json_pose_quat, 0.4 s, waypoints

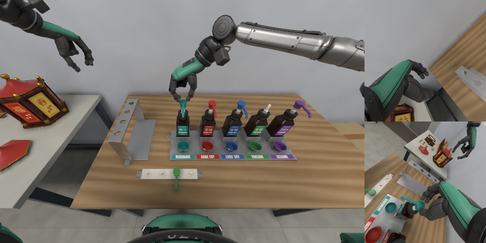R 492 -4 254, 0 0 -100, 6 100 0, 19, tips 15 30 125, 24 64 125, 6 64 125, -10 40 66, -21 39 60. L 585 366 333, 0 -1 -100, -98 21 0, 39, tips 15 -20 125, 24 -74 125, 6 -74 125, -10 -40 66, -21 -39 60. Base. Head 0 41. Camera 128 0 519, 68 0 -73, 0 -100 0
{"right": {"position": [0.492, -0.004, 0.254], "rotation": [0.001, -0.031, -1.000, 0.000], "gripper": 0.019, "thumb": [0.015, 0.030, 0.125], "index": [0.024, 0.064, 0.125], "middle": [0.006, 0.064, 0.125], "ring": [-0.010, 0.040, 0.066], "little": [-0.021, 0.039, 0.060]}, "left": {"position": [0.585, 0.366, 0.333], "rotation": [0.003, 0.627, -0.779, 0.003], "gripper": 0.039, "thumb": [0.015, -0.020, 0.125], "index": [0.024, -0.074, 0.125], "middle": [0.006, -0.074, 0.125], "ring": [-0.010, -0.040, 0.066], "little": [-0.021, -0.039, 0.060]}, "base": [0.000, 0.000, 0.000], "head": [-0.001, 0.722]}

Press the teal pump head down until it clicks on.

{"right": {"gripper": 0.000, "thumb": [0.016, 0.046, 0.119], "index": [0.023, 0.053, 0.123], "middle": [0.006, 0.054, 0.122], "ring": [-0.010, 0.040, 0.065], "little": [-0.021, 0.039, 0.059]}, "left": {"thumb": [0.015, -0.020, 0.124], "middle": [0.007, -0.074, 0.125]}}
